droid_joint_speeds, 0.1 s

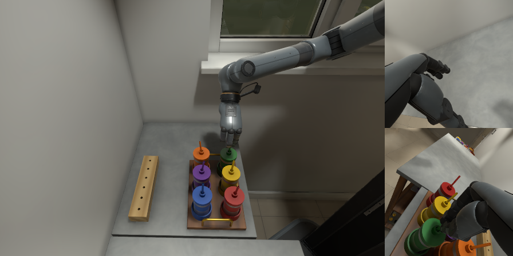R joints -33 42 18 113 86 -69 -69, 325 -413 189, 4 7 -100, 58 81 8, 0, tips 17 38 124, 24 48 124, 6 51 125, -13 40 65. L joints -6 11 -40 130 -18 -89 36, 430 84 303, 0 0 -100, -100 0 0, 96, tips 17 13 122, 29 -106 123, 6 -107 125, -18 -107 121. Torso joints 886. Base. Camera 661 -81 686, -35 -64 -69, -87 49 -1

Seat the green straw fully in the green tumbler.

[0.02, -0.02, -0.04, -0.05, -0.02, 0.02, -0.04, 1.00, 0.000, 0.000, 0.000, 0.000, 0.000, 0.000, 0.000, 0.000, 0.000, 0.000, 0.000, 0.000, 0.00, 0.00, 0.00, 0.00, 0.00, 0.00, 0.00, 0.00, 0.000, 0.000, 0.000, 0.000, 0.000, 0.000, 0.000, 0.000, 0.000, 0.000, 0.000, 0.000, 0.000, 0.000, 0.000, 0.00]
